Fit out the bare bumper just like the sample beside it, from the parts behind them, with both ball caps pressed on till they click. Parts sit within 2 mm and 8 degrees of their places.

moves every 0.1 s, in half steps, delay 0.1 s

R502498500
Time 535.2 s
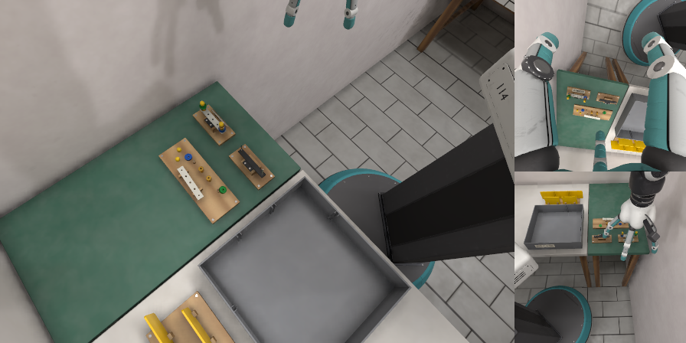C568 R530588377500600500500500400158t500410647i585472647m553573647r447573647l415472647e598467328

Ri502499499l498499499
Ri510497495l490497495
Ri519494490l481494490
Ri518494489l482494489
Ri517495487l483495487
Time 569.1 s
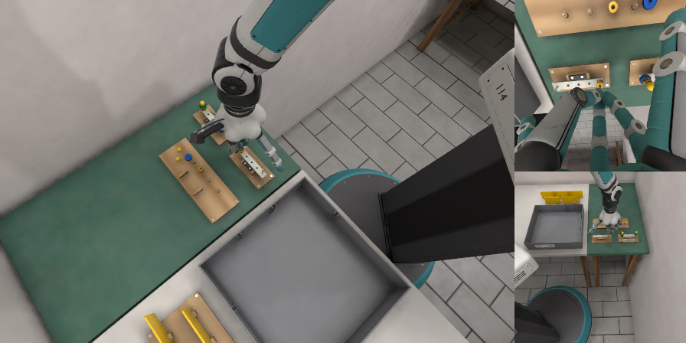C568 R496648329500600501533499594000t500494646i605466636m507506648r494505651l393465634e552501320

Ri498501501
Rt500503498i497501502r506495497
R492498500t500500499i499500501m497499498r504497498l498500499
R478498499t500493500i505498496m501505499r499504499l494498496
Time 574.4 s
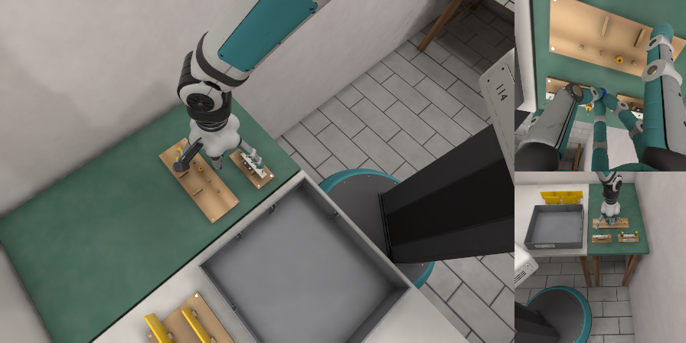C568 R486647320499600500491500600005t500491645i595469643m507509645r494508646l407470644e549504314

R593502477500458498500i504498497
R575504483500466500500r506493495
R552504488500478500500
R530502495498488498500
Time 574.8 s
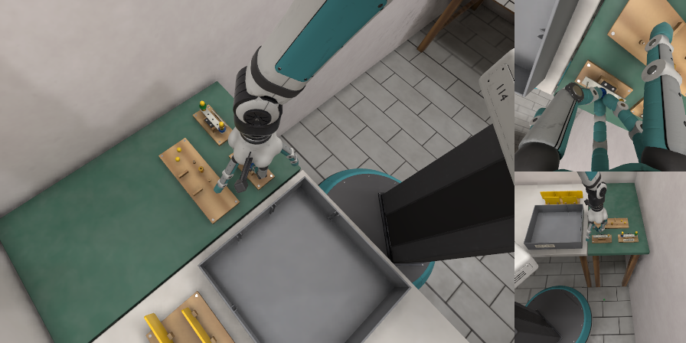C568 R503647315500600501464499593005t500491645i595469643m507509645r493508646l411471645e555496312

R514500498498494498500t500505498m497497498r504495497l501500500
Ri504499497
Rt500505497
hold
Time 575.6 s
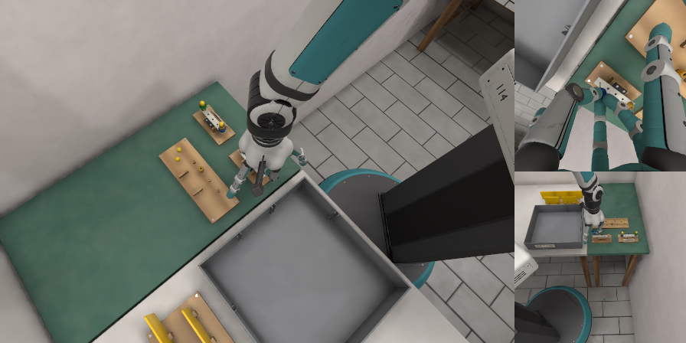C568 R509648314500600500456500590005t500491645i595469643m507509645r494508647l412471645e555495312

R502500502
R502502502
R502508502
R502512500
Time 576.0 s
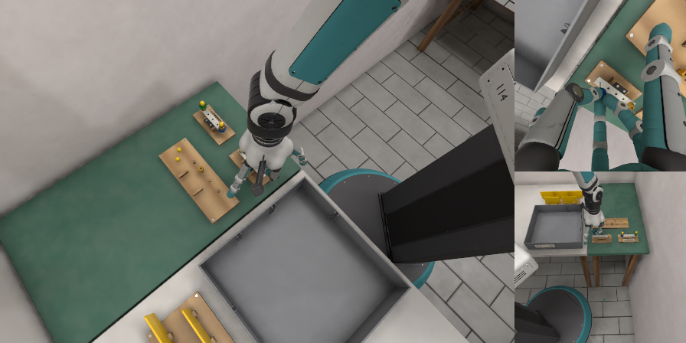C568 R509649314500600500456500590005t500491645i595469643m507509645r494508647l412471645e555495312

R502518502
R502520502
R502518502
R502518502t500506496m496497497r504495496l499500500
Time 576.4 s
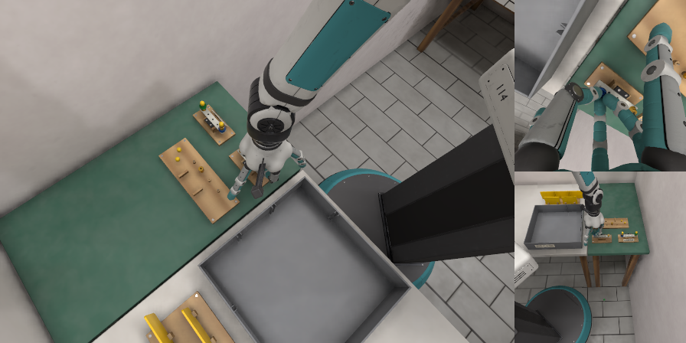C568 R509652314500600500456500590004t500491645i595469643m508508645r494508646l412471645e553498312

R502516502t500505497m497498498r503496497
R502510502
hold
hold
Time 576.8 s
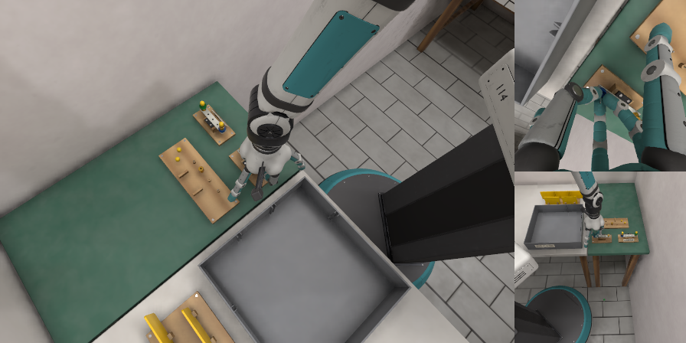C568 R509656314500600500456500590005t500490645i595469643m508508645r494508646l411471645e551500312

Rt500506497r504496497
hold
hold
Rt500504497i503499498m497499498r503497497l498500499
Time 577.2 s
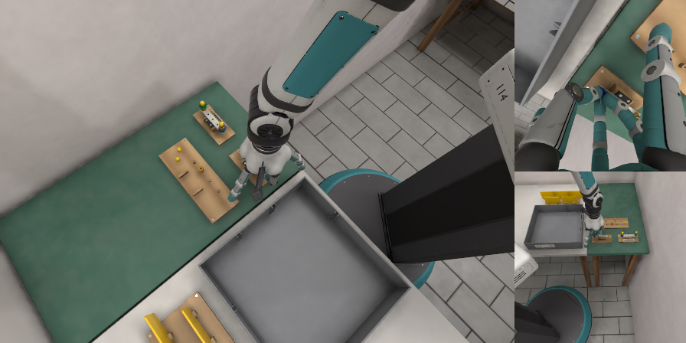C568 R509656314500600500456500590004t500490645i595469643m508508645r494508646l411471645e551500312

Rt500498499i510497493m500502500r499501499l490497494
Rt500492501i516495488m503506501r496506500l484495490
Rt500491502i514496489m504507502r495508501l482494488
Ri508497493l485495489
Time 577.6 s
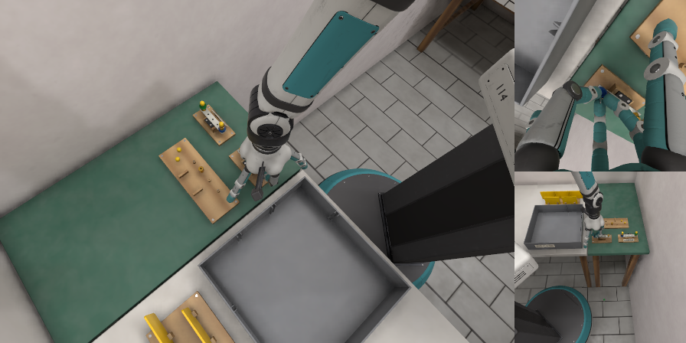C568 R509656314500600500456500590009t500488645i601467639m508510645r493509645l402468640e551500312

Ri504499497
Rt500499500
Ri504499496
R502494502i504499497
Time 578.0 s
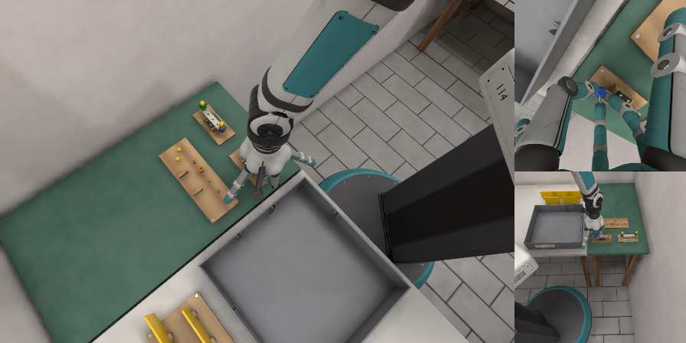C568 R509656314500600500456500590022t500481647i606465635m512515647r489515646l388464630e551500312

R502484502i506498494
R492474502500496500500i506498495
R474464501500492500500i504499496
R446462504500486500500i503499497
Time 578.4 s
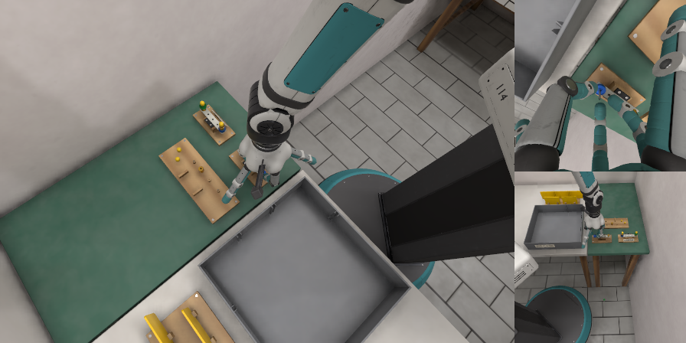C568 R508653314500600500455500590022t500481647i610464632m512515647r489516647l387463629e552498312

R418464507500480500500
R400476509500474500500
R392488508500470500500
R398498506500468500500
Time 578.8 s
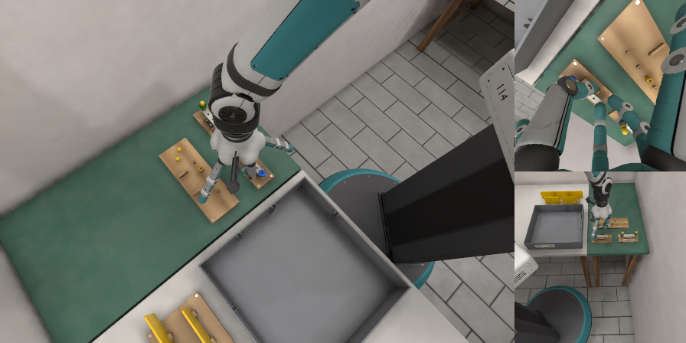C568 R495646315500600500446500584022t500481647i612464629m512515647r489516647l387463629e551500312

R410502507500468502500
R434512506500470502500
R464524503500470502500
R488534502500470502500
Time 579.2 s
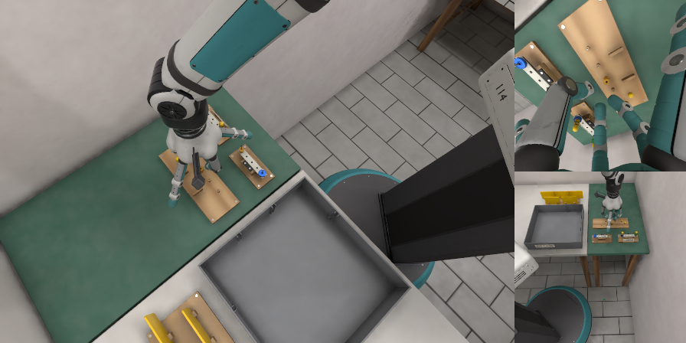C568 R473647317501600500426500567022t500481647i613464629m512515647r489516647l387463629e545512313

R498536502500474502500
R502534502500480502500
R502526500500486500500
R502516500
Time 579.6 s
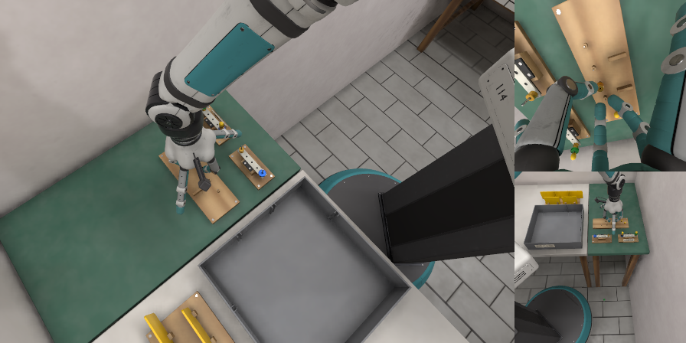C568 R471655317500600500414500552022t500481647i613464629m512515647r489516647l387463629e542519313

R502506500500498500500
hold
hold
hold
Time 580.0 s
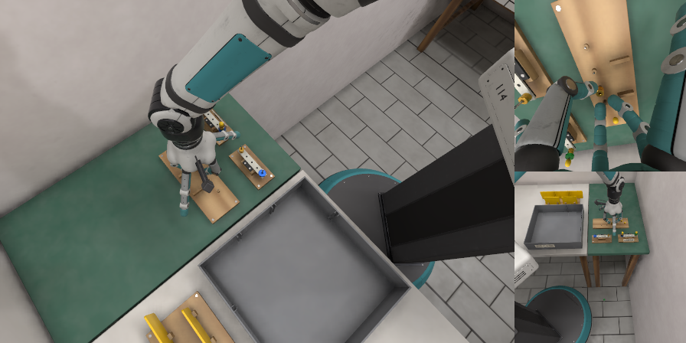C568 R471657317500600500413500549022t500481647i613464629m512515647r489516647l387463629e541521313

R502498502
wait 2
R502506502
R502514502
R502516502
R502512502
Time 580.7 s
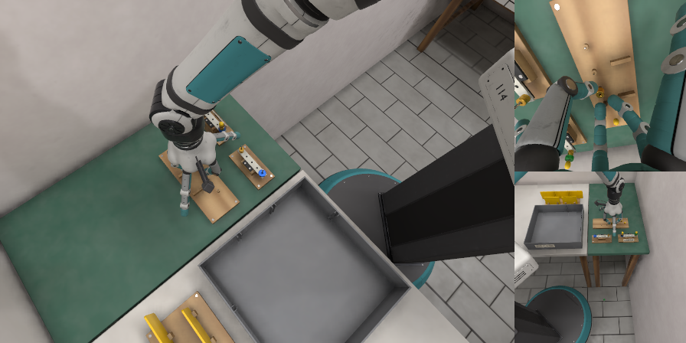C568 R471659317500600500413500549022t500481647i613464629m512515647r489516647l387463629e541522313

hold
hold
R502498500
hold
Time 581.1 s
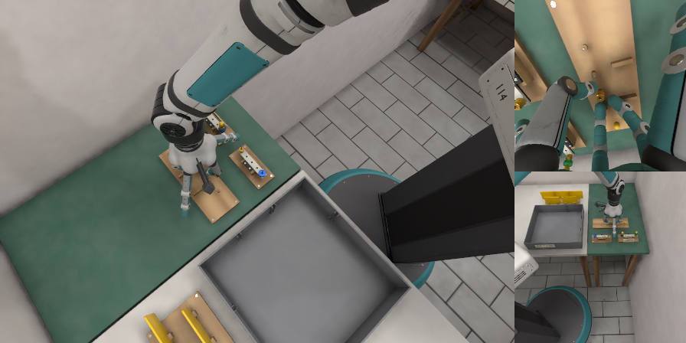C568 R471660317500600500413500549022t500481647i613464629m512515647r489516647l387463629e540523313

hold
Rt500504500m497497500r502497500
Rt500505500m497496500r503496500
Rt500505500m497496500r503496500
Rt500505500m496496500r503496500
Rt500505500m496496500r503496500
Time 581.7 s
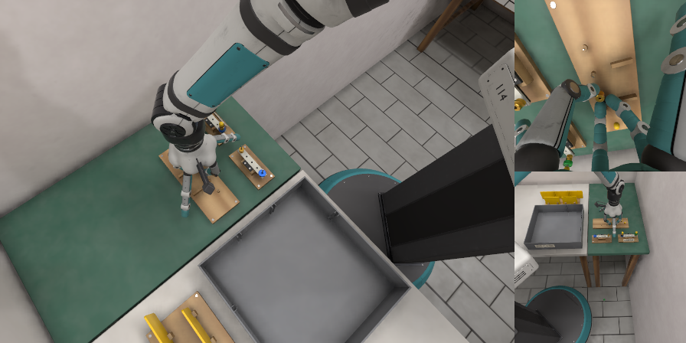C568 R471660317500600500413500549014t500486647i613464629m509512647r491513647l387463629e540523313

Rt500502500m496495500r503495500
Rt500503498m498497498r502497498l501500501
Rt500507496i495501504m497495496r503495496l505501504
Rt500509494i494502505m497495495r504496495l506502505
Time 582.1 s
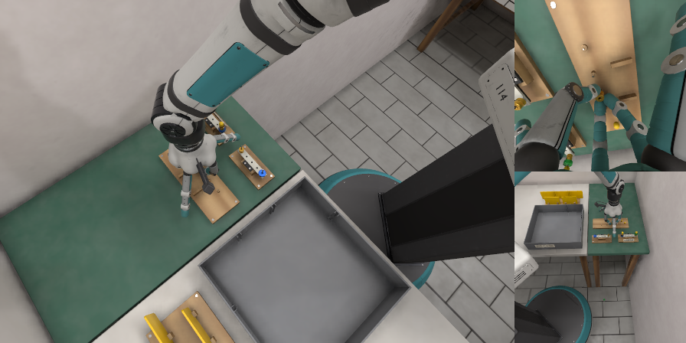C568 R471660317500600500413500549010t500487648i613464629m507510648r492510648l387463629e540523313

Rt500508495i494502505r504496496l506502505
R502492502t500507496i494502505l506502505
R502482502i494502505r503495497l506502505
R506470500i494502504l506502504
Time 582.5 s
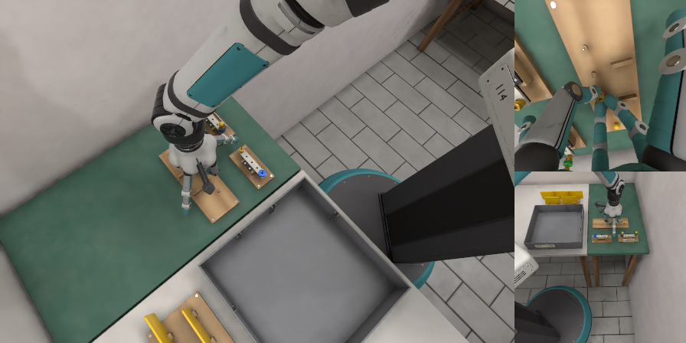C568 R471660317500600500413500549009t500488646i606466635m508510647r493511646l394465635e540523313

R510460500i494502504l506502504
R528452499500506500500i494502504l506502504
R556452496500512500500i493502504l507502504
R584460495500516500500i493502504m496495497l506502504
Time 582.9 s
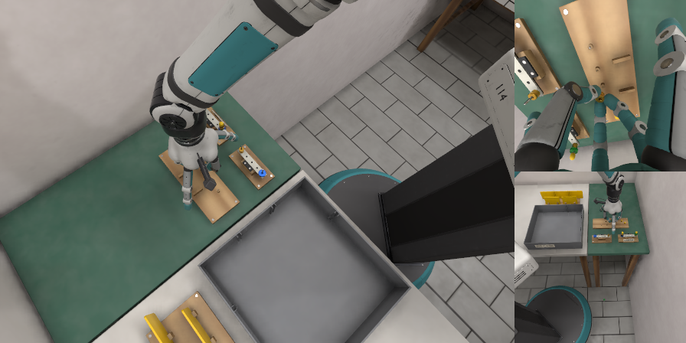C568 R473653317500600500414500550009t500488646i598468640m508510646r492511646l402468640e543515313

R602474494500520500500
R608490494500522500500i496502502l503501502
R606502494500520500500l501501500
R592508493498518498500
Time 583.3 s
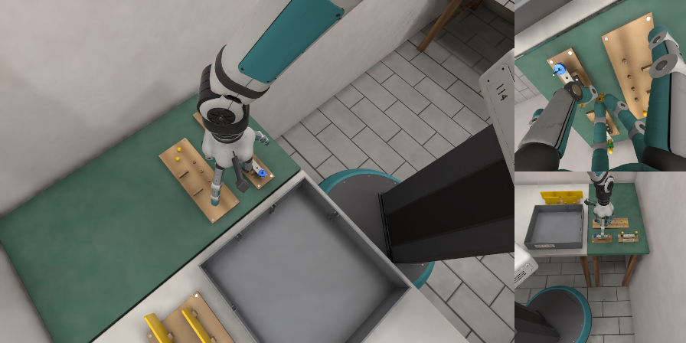C568 R493647315499600501421499562009t500488646i592470644m507510647r492511646l407470644e551500312

R568508496498514498500
R542504499500508500500i499500500l502501501
R518500501
R506500500500500498500
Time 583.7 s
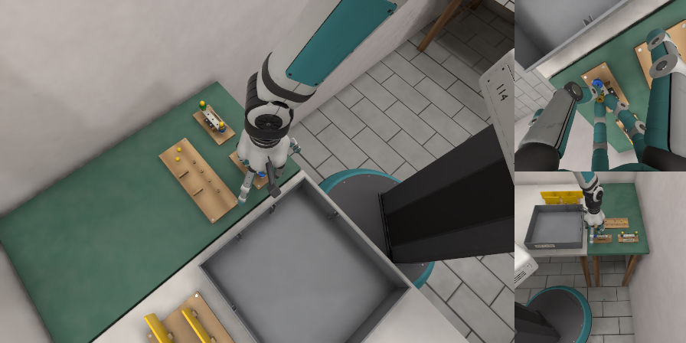C568 R508649314499600500428500569009t500488646i590471645m507510647r492510646l408471644e555495312

hold
hold
hold
R502500500
R502502500
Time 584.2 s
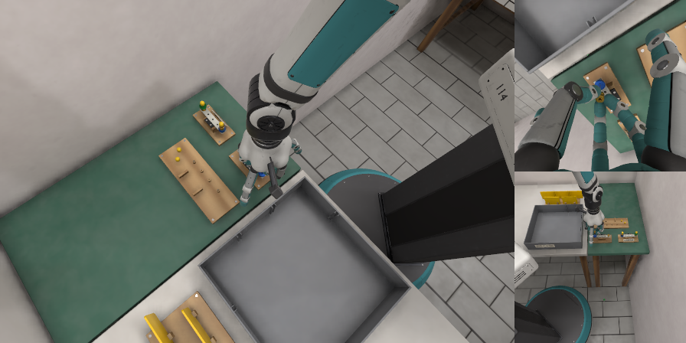C568 R509649314500600500428500569009t500488646i589471645m507510647r492510646l410471645e555495311

R502504500
R502508500
R502514500
R502518502
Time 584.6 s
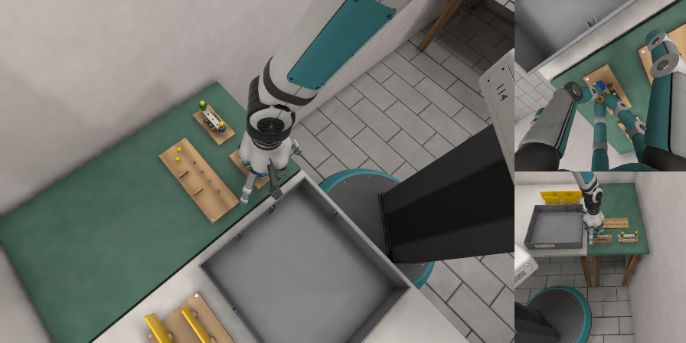C568 R509650314500600500428500569009t500488646i589471645m507510647r492510646l410471645e554496311

R502520502
R502520502
hold
hold
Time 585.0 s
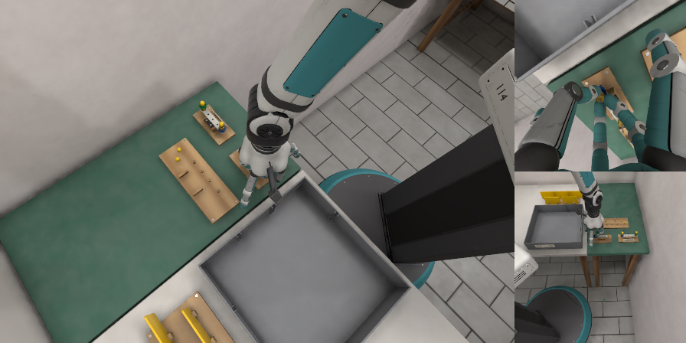C568 R509655314501600500428500569009t500488646i589471645m507510647r492510646l410471645e552500312

hold
hold
hold
Rt500503499m499497499r502498499
Rt500499500m500499500r500499500
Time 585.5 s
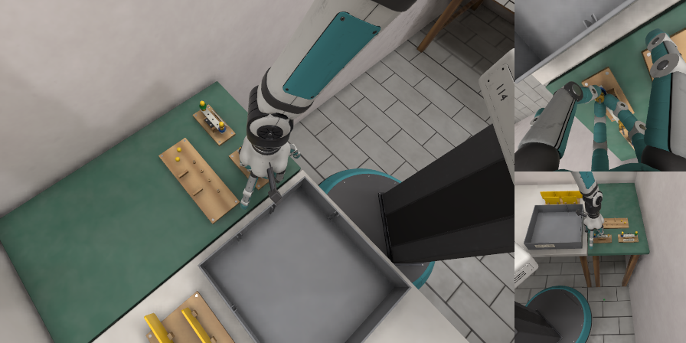C568 R509655314500600500428500569009t500488646i589471645m507510647r492510646l410471645e551500312

Rm500501500r500501500
Rr499501499
R502500500t500500499m500501499
Rt500499500i502499499m501501500r499501500l499499499
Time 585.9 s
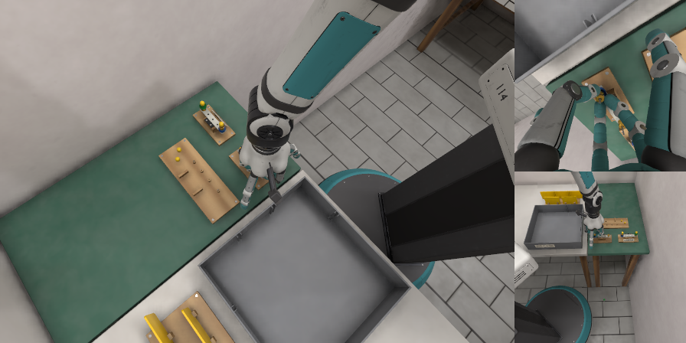C568 R509655314500600500428500569012t500486647i589471645m508511647r491512646l410471645e551500312

Rt500494500i503499499m503504500r497504501l497499499
Ri513496493m503504500r497504500l488496493
Ri516495490m503503500r498503500l485495491
Ri514495490l487496491
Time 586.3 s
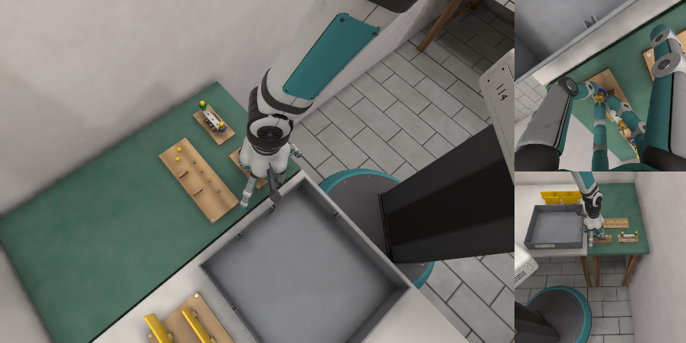C568 R509655313500600500428500569021t500481647i597469641m510515647r489515646l403469641e551500311

R500492502i511496492l490497492
R500484502i507497494l493498494
R496474502500498502500i505499496l492497493
R486464504500492502500
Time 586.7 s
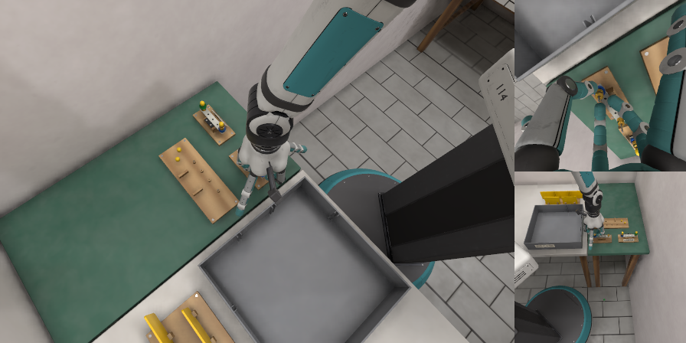C568 R508654314500600500428500569023t500481647i610464631m511516647r488516646l393466635e552499311

R466460509500486500500l497499497
R443464514500478498500
R423476517500472500500
R411488519500468500500l498499498
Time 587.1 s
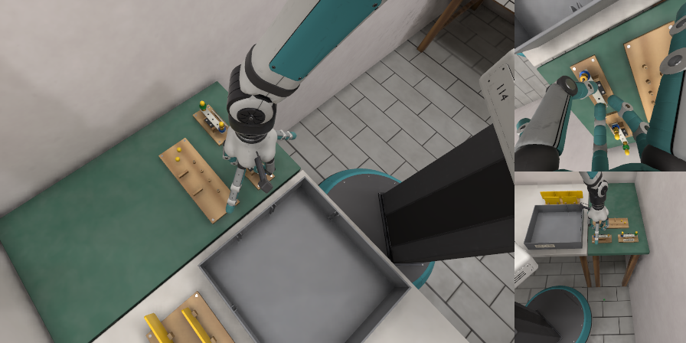C568 R501647315500600500421500562023t500480647i613464629m511516647r488516646l388464630e554497312

R405496519500466500500
R401498521500466500500
R401502521500464502500l500500499
R401510521500464502500
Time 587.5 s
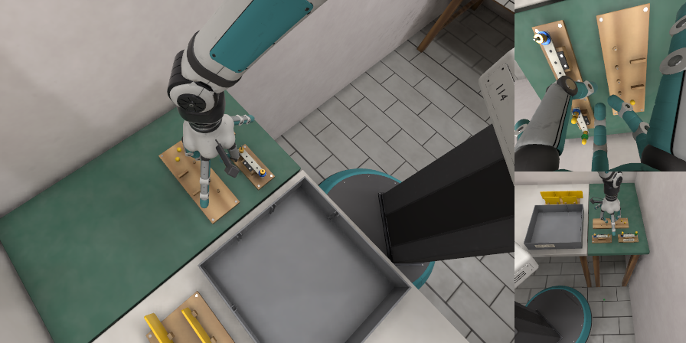C568 R478645320501600500407500538023t500480647i613464629m512516647r488516646l387463629e548506314

R409522519500466502500l499500499
R419534517500466500500l498499498
R437540514500468502500l498499498
R458542511500474502500l497499497
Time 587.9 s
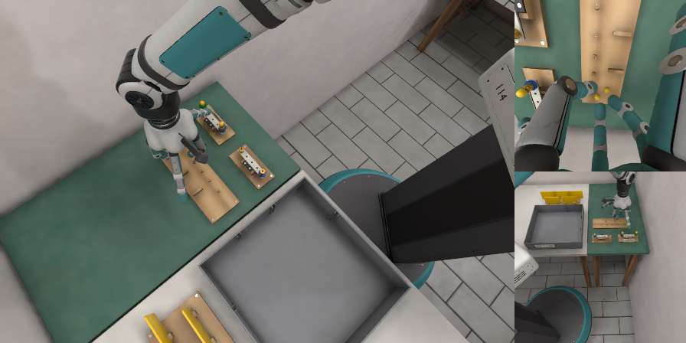C568 R461650323501600500401501516023t500480647i613464629m512516647r488516646l390464631e540524316

R478536505500480502500
R492528502500486502500
R498514500500492502500
R502506500
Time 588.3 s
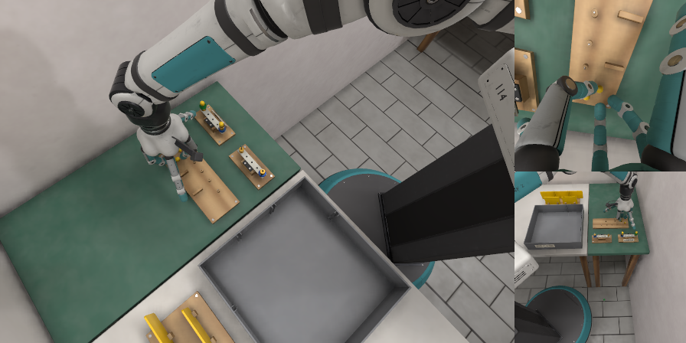C568 R455658324501600500400501500023t500480647i613464629m512516647r488516646l389464631e538536316

hold
hold
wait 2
R504506502
R504514502
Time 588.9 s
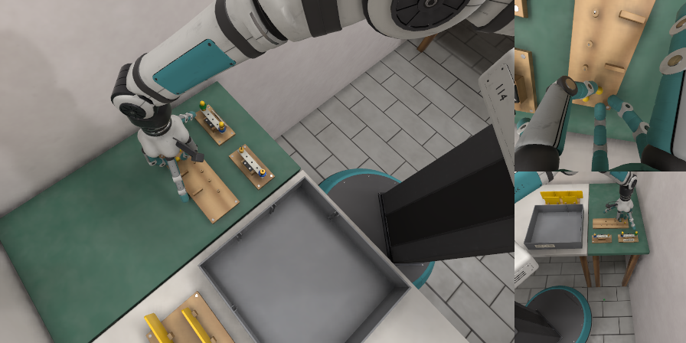C568 R455659324500600500400500498023t500480647i613464629m512516647r488516646l389464631e538537316

R504516502
R502512502
hold
hold
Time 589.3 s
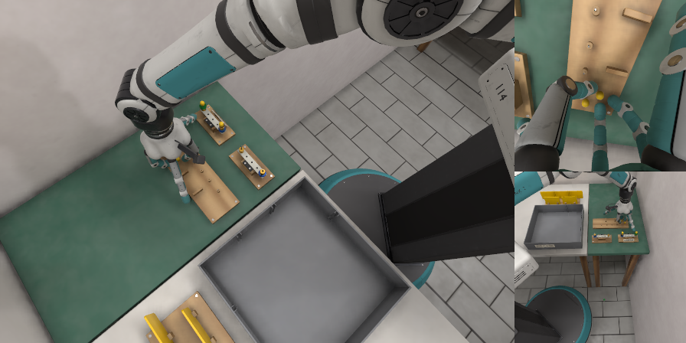C568 R455662324500600500400500499023t500480647i613464629m511516647r488516646l389464631e537539316

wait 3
Rt500504500m498497500r502498500l498500498
Rt500505500m497496500r503496500
Rt500505500m497496500
Rt500505500m497496500r503496500
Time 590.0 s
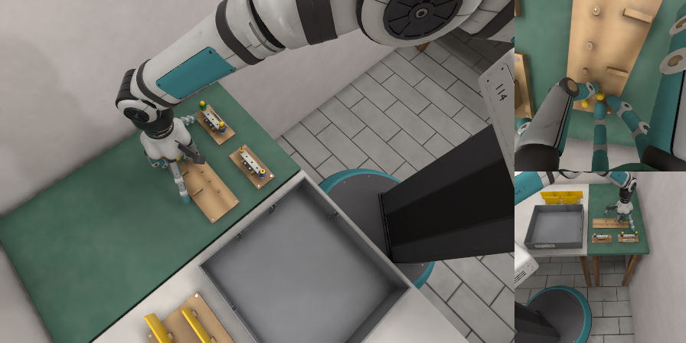C568 R455662324500600500400500499018t500484647i613464629m510514647r490514647l389464631e537539316

Rt500505500m497496500r503496500
Rt500505500m496495500r503496500
Rt500501500m499499500r503496500
Rt500503498m498497498r502498498
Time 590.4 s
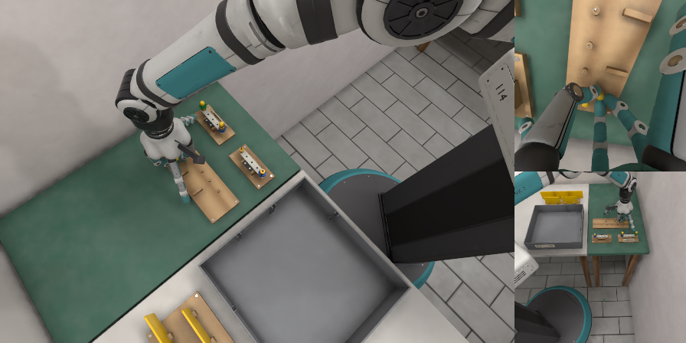C568 R455662324500600500400500499009t500488647i613464629m507510648r492510647l390465632e537539316

Rt500507496i497500502m496495496r503496496l500500499
Rt500508495i494501505m495494495r503496496l504501503
Ri494502505m496495496l506502505
Rt500507496i494502505l505501504
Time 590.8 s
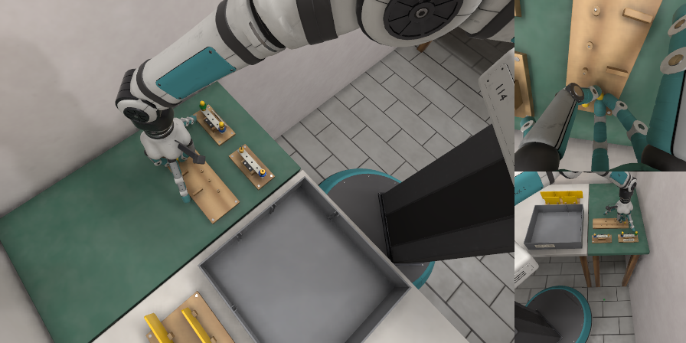C568 R455662324500600500400500499007t500489647i611464631m507509647r493510646l392465633e537539316

R502492500i494502505
R502484500i494502505l501500501
R504470500500504500500i494502504
R508458500500510500500i494502504l501501501
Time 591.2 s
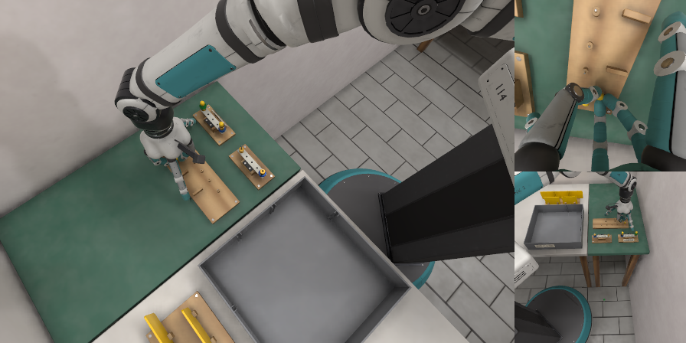C568 R455661324500600500400500499007t500490646i603466638m507509647r493510646l399467639e537538316

R522448497500516500500
R544446494500524500500t500506497i495502503
R566452488500530500500
R589462485500534500500
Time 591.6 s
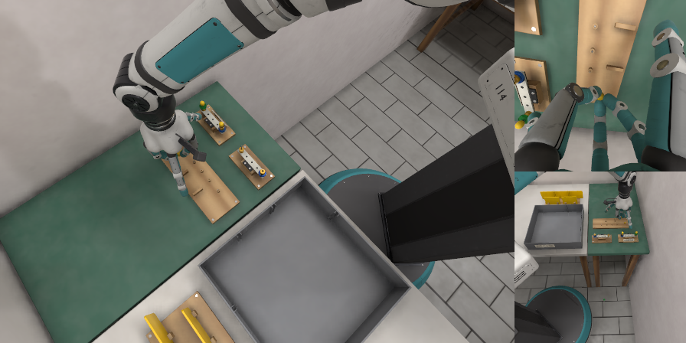C568 R458653324500600500400500507007t500490646i597468641m507509647r493510646l400468640e540525316

R601476481500536500500i497501501l501500500
R607488480500536500500
R609498480498536498500i497501501
R611500480498536498500i497501501l504501502
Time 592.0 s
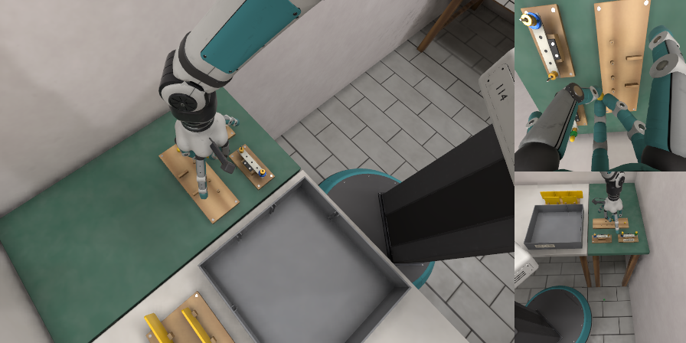C568 R480646319499600501406499535007t500489647i592470644m507509647r493510646l401468641e547507314

R605502482500532498500l506502503
R595506483500528498500
R575508487500524500500l505501503
R552508492500516500500l505501502
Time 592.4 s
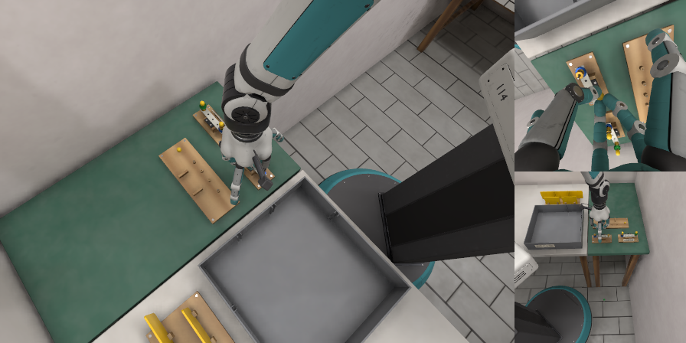C568 R501647315500600500418500557007t500489647i589471645m507509647r493510646l406470643e554497312

R530504497500508500500
hold
hold
R502500502498500498500
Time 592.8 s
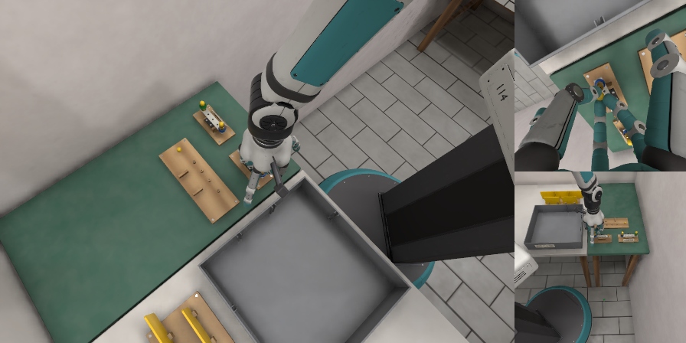C568 R509648314499600501422499563007t500489647i589471645m507509647r493510646l411471645e555495311

R502500500
R502498500500500500500
hold
R502498502
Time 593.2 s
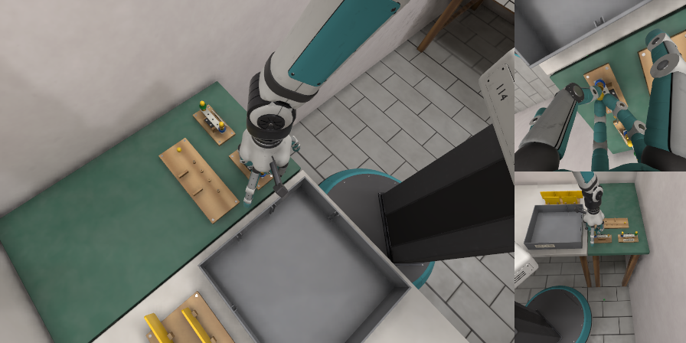C568 R509649314500600500423500563007t500489647i589471645m507509647r493510646l411471645e555495311

hold
hold
R502500500
R502504500
R502506500
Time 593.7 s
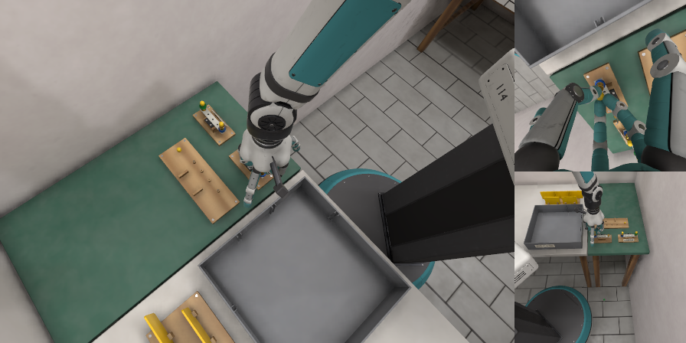C568 R509649314500600500422500563007t500489647i589471645m507509647r493510646l411471645e555495311

R502508502
R502508502
R502510502
R502510500
